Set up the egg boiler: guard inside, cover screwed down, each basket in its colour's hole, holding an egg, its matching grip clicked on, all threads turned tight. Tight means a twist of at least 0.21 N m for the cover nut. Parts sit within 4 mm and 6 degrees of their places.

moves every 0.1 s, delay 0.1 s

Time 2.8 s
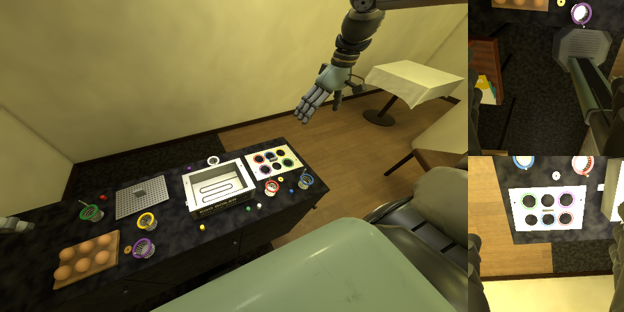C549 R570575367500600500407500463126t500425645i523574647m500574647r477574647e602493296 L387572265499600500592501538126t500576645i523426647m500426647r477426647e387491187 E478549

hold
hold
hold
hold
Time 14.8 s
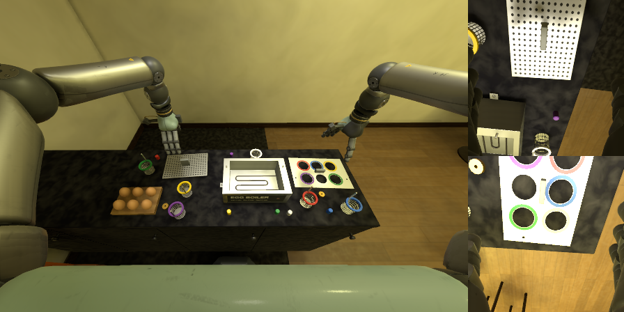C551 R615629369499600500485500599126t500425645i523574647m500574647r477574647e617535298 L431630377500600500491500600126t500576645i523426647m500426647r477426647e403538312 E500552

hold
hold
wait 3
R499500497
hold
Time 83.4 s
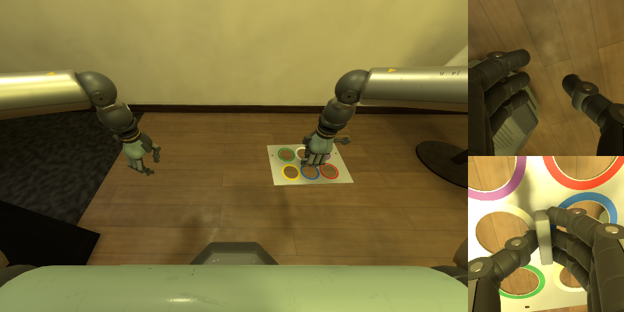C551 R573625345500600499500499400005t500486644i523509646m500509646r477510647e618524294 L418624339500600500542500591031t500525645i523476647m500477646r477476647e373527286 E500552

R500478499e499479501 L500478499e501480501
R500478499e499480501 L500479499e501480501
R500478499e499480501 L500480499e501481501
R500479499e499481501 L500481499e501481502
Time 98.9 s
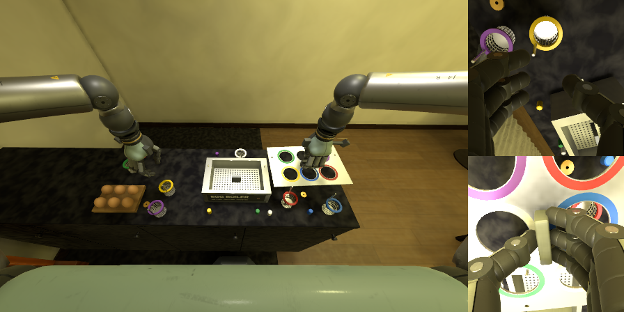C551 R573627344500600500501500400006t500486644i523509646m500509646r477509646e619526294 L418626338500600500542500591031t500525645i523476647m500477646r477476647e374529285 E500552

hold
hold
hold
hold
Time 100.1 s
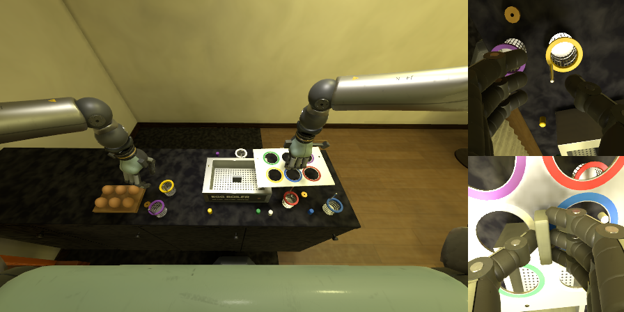C551 R553632345500600498500498400006t500486644i523509646m500509646r477509646e603528308 L408641330500600500531500595037t500528645i523474647m500474646r477474647e365541276 E500552

R448511501499500501500e458507524 L477540480500493500500e486530481
R449512501499501501500e456509522 L482538483500493500500e492523485
R450512501e456510519 L487536487500493500500
R451511501499500500500e455510516 L493529493501494500500
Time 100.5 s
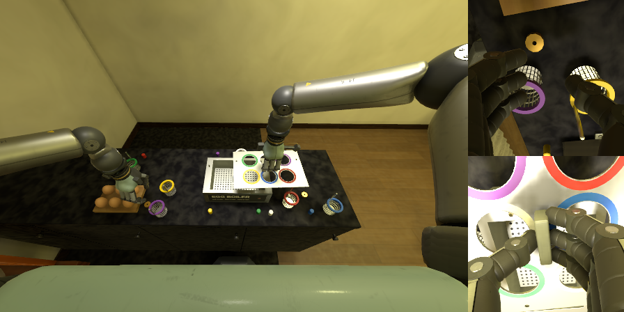C551 R530637346500600495499495400006t500486644i523509646m500509646r477509646e584532317 L399659322500600500520500598037t500528645i523473647m500474646r477474647e362552270 E500552

R450512501499500501500e453512514 L497522496501495500500e500512500
R457510501499501501500e460510509 L500511498e501509499
R464508500
R475505500499500500500
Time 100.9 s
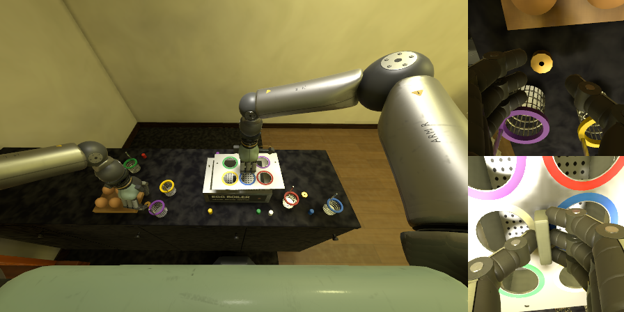C551 R509643347500600493498493400006t500486644i523509646m500509646r477509646e566538322 L397667320500600500514500599037t500528645i523473647m500474646r477474647e362555269 E500552

R485502499
R494501499
L501500498
hold
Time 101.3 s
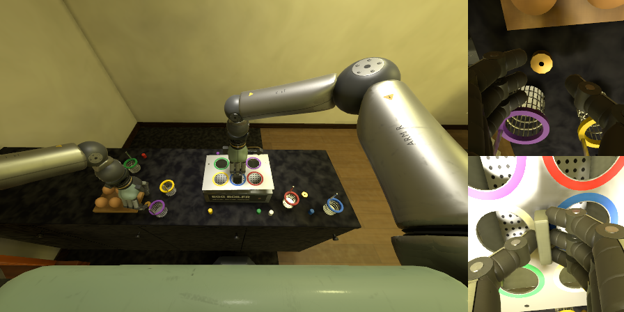C551 R503644347500600492498492400006t500486644i523509646m500509646r477509646e562539322 L397666321500600500514500599037t500528645i523473647m500474646r477474647e362555269 E500552

hold
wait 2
R501499498
R502500498 L502501498
R502500498
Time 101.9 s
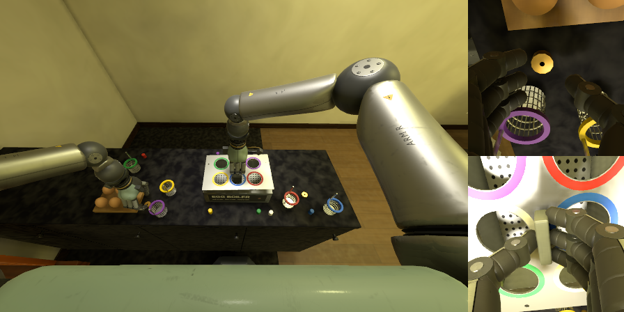C551 R503644347500600492498492400006t500486644i523509646m500509646r477509646e562539322 L397666320500600500514500599037t500528645i523473647m500474646r477474647e361555269 E500552

hold
hold
R501502497502501501500
R501505496503502502500
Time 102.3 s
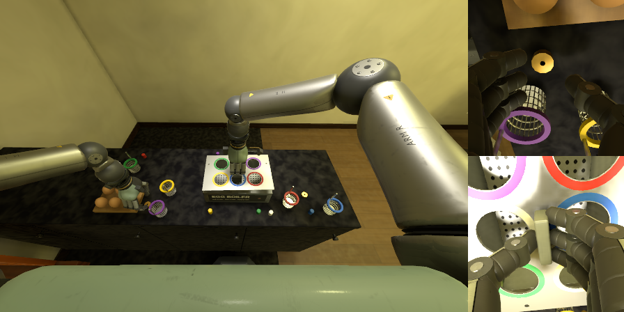C551 R503644347500600492498492400006t500486644i523509646m500509646r477509646e563539322 L397667320500600500514500599037t500528645i523473647m500474646r477474647e361555269 E500552

R501505497
R501504498
R501505499
R501506499
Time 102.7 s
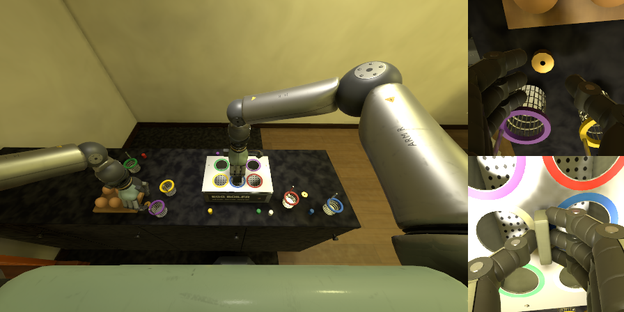C551 R503647346498600494497494400006t500486644i523509646m500509646r477509646e563541322 L397667320500600500514500599037t500528645i523473647m500474646r477474647e361555269 E500552

hold
hold
hold
R501501499
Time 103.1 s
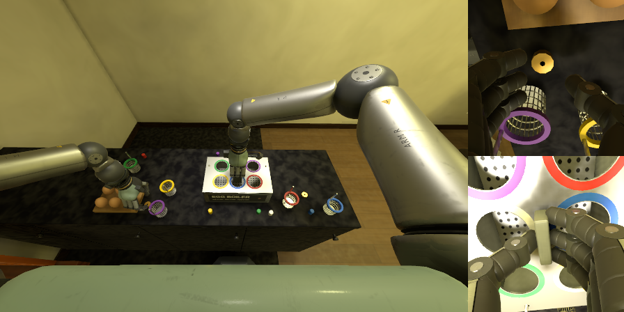C551 R503648346498600494497494400006t500486644i523509646m500509646r477509646e563542322 L397667320500600500514500599037t500528645i523473647m500474646r477474647e361555269 E500552

R501505499t500523489i500485493m500485493r500485493
R501505499t500508497i500495498m500495498r500495498
R501503499t500499500i500501500m500501500r500501500
hold
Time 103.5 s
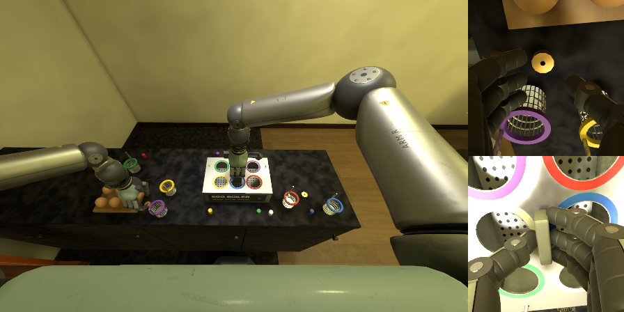C551 R503650347498600495497494400008t500485644i523510646m500510647r477510647e563543323 L397667320500600500514500599037t500528645i523473647m500474646r477474647e361555269 E500552

Rt500499500
Ri500501500m500501500r500501500
Rt500498500i500503500m500503500r500503500
Rt500493500i500510500m500510500r500510500
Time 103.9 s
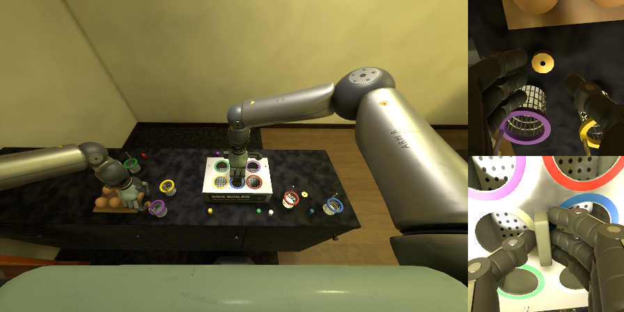C551 R503650346498600494497494400011t500483644i523511646m500511646r477512647e563543323 L397667320500600500514500599037t500528645i523473647m500474646r477474647e361555269 E500552

Rt500488500i500515500m500515500r500514500
Rt500492500r500514499
Rt500496500i500509500m500505500r500511499
R502499498t500499500i500503500m500502500r500504500 L501502499500499500500
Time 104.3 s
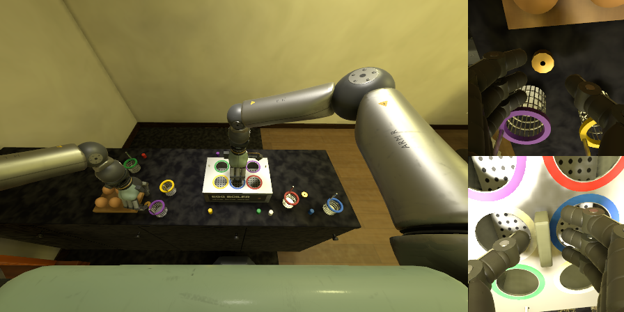C551 R503650346498600494497494400033t500474645i523525646m500525646r477526646e563543323 L397667320500600500514500599037t500528645i523473647m500474646r477474647e361555269 E500552

R507493498t500498500i500502500m500502500 L501512497500495501500
R515486497501499500500r500499501 L501523495500491501500t500498500i500502500m500501500r500502500
R529487494501498500500 L501526496t500495500i500505500m500505500r500505500
R543492492500497500500 L501523498500498500500i500505500r500505500
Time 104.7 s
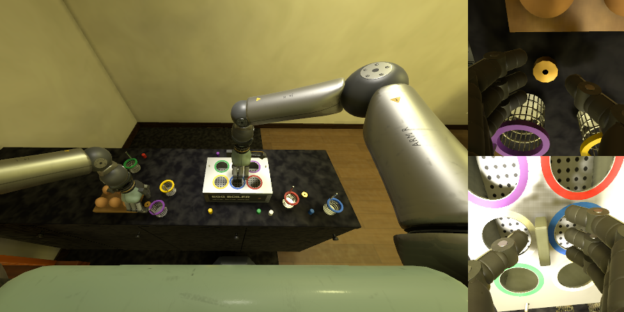C551 R510646345498600495498495400036t500472645i523527646m500526647r477527647e571539322 L397675319500600500506500600034t500527645i523475647m500475646r477475647e363558272 E500552

R552496491500496500500e544487489 L502514499t500495500i500505500m500505500r500505500
R553498490501496500500 Lt500495500i500505500m500505500r500505500
R554499489501496500500 Lt500495500i500505500m500505500r500505500
R553500489500496499500 Lt500495500i500505500m500505500r500505500
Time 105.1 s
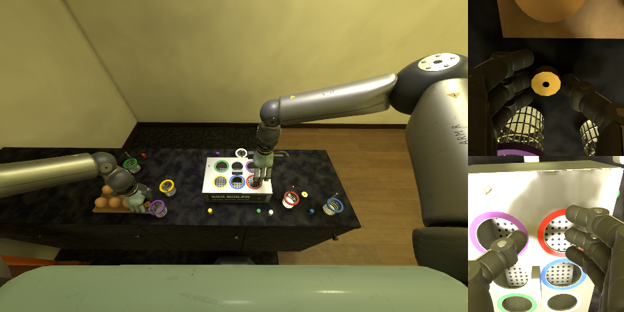C551 R532644342498600497504497400037t500472645i523527646m500527647r477527647e590535316 L397678319500600500505500600024t500522645i523481647m500480647r477481647e363560273 E500552

R554500490500496499500 Lt500501500i500505500m500500499r500505500
R553500490500495500500 Lt500501500i500505500r500505500
R553500490501495500500e542503473 Li500505500r500505500
R553501490501496499500e541505471 Li500505500r500505500
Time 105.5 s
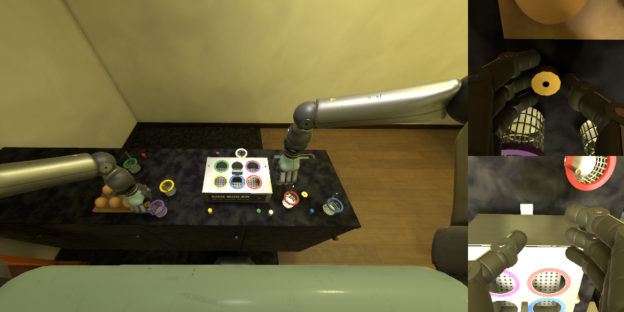C551 R555644338499600498511498401037t500472645i523527646m500527647r477527647e610535305 L397678319500600500505500600025t500522645i523487647m500479646r477487647e363560273 E500552

R553503490501496499500e537509470 Li500505500m500499501r500505500
R552506490501496500500e536513467 Li500505500r500505500
R547517491500496500500e529517472 Li500506500r500505500
R541529492500496499500e521523479 Lt500497499i500501499m500501499r500501499
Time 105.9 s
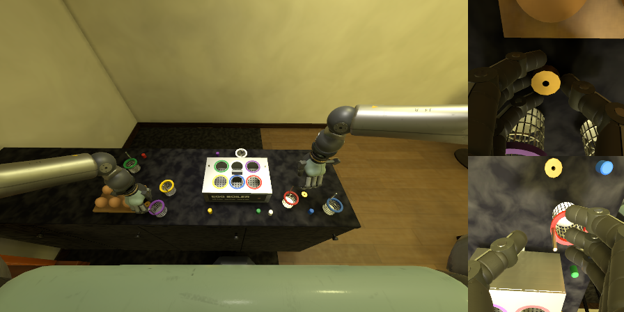C551 R577647334499600499517499402037t500472645i523527646m500527647r477527647e626541291 L397678320500600500505500600026t500522645i523493647m500478647r477493647e363560273 E500552

R527538495501495499500e510526490 Lt500494498i500502499m500504499r500502499
R513541497501496500500e504527497 Lt500498500i500502500m500502500r500502500
R503532498501497500500e499520502 Lt500499500i500500501m500501500r500499500e500499500
R500523498 Lt500497499i500501499m500503499r500501499
